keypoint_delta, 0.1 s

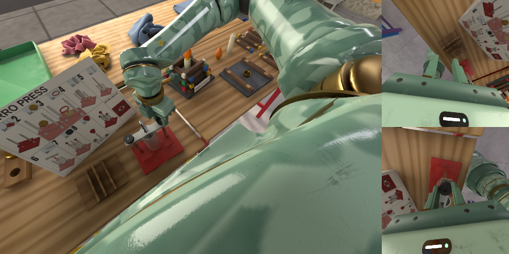R -103 412 246, 0 100 1, 85 0 -53, 29. L -445 260 15, 0 100 0, 15 0 99, 33. Base. Head -39 62. Camera 613, 0 88 47, 100 0 0

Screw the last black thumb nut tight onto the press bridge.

R500500499530501492468501509 L500500500 B500500500
